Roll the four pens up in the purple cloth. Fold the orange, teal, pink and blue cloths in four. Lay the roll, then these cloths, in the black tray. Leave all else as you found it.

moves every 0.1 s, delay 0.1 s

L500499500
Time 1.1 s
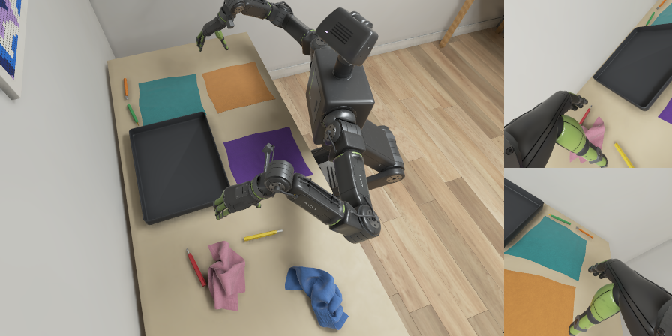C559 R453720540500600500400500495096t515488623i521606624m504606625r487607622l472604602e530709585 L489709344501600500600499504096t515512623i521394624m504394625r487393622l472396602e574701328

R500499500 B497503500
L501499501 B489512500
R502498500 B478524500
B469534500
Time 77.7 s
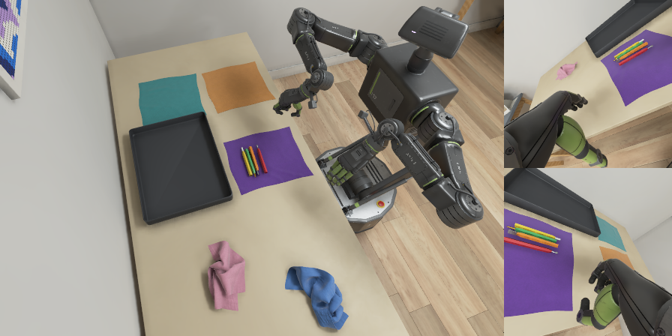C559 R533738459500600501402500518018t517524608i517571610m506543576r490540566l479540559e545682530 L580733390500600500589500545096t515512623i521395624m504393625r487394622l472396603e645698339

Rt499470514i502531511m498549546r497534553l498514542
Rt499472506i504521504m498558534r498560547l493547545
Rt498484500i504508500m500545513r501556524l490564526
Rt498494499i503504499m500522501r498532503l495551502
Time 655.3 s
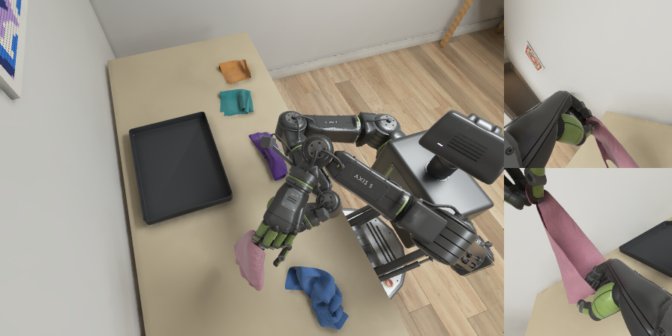C559 R511710305467550420406493534030t515525625i521569626m504569625r487570622l473572609e530695408 L504664305462587470528542586000t515457622i521444625m504446624r488449621l472447610e593645300

R500503498
R500504498
R500503498t500501500i500499500m500499500r500495500l500495500
R499501500t500506499i500497500r500494500l500494500
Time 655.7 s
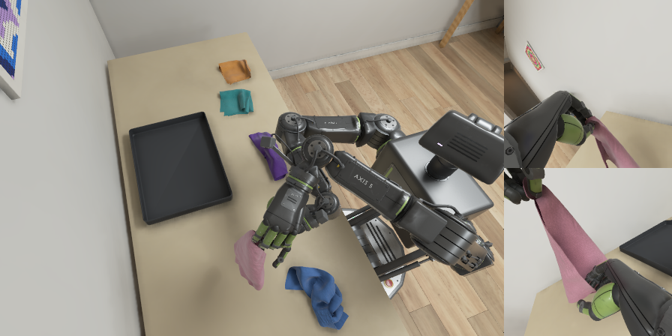C559 R510712304467550420406493534029t515525625i521569626m504569625r487569622l473571609e530696407 L504664305462587470528542586000t515457622i521444625m504446624r488449621l472447610e593645300

R498499501t500506500i500495500m500495500r500495500l500496500
R497498502t500505500i500494500m500495500r500496500l500496500
R497499502t500503500i500494500m500495500r500495500l500495500
R497499501t500504500i500494500m500495500r500495500l500495500
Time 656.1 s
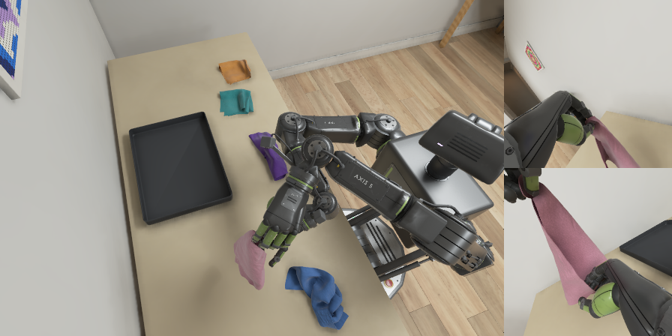C559 R509712305467550420406493534018t515531624i521563626m504564625r487562622l473564609e530697408 L504664305462587470528542586000t515457622i521444625m504446624r488449621l472447610e593645300

R498499501t500504500i500494500m500495500r500494500l500495500
R499498501t500504500i500494500m500495500r500494500l500495500
Rt500504500i500494500m500495500r500494500l500494500
Rt500505500i500494500m500495500r500494500l500494500
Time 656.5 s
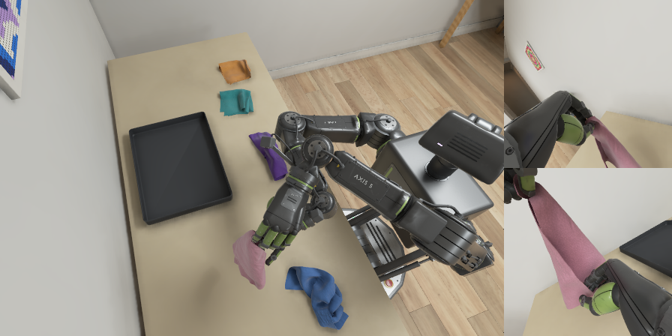C559 R508712305467550420406493534006t515535624i521556626m504558625r487555622l473558609e530697409 L504664305462587470528542586000t515457622i521444625m504446624r488449621l472447610e593645300

R501499500t500505500i500493499m500495500r500494500l500494500
Rt500505500i500493499m500494500r500494500l500494500
Rt500505500m500494500l500495500
Rt500507499m500494499
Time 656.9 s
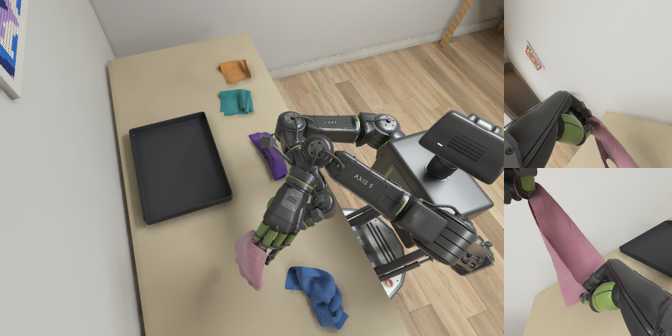C559 R508712305467550420406493534000t515538625i521552626m504553626r487549622l472551610e530697409 L504664305462587470528542586000t515457622i521444625m504446624r488449621l472447610e593645300

Rt500507498m500499499
Rt501514495i499492497m500498498
Rt502520493i498488496m501496498
Rt502522492i498487495
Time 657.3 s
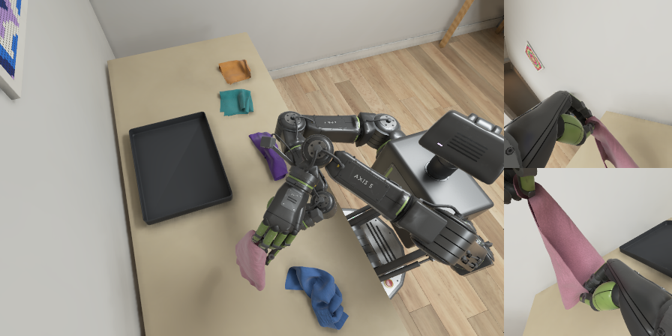C559 R508712305467550420406493534000t515538625i521550626m504549625r487547622l473549610e530697409 L504664305462587470528542586000t515457622i521444625m504446624r488449621l472447610e593645300

hold
Rm500496498
hold
hold
hold
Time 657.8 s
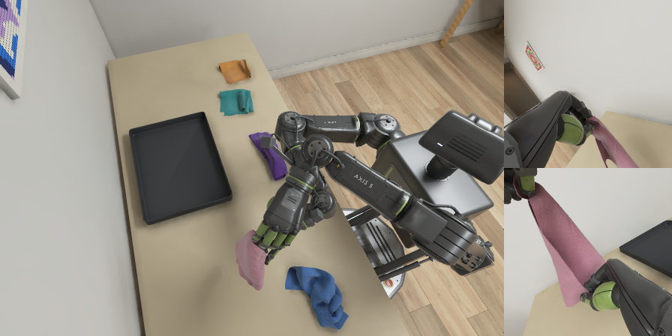C559 R508712305467550420406493534000t514539625i520551626m504549625r487547622l473549610e530697409 L504664305462587470528542586000t515457622i521444625m504446624r488449621l472447610e593645300

hold
hold
hold
hold
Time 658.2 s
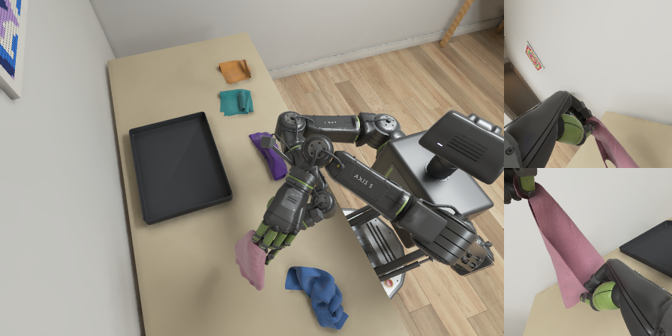C559 R508712305467550420406493534000t514539625i520551626m504549625r487547622l473549610e530697409 L504664305462587470528542586000t515457622i521444625m504446624r488449621l472447610e593645300

hold
R503499504501499500500 L501499498500501500500
R506498508501498499500 L501499495500503500500
R509496513502497499500 L501499493501506500500
R510495517503496499500e501493518 L501500492501508500500
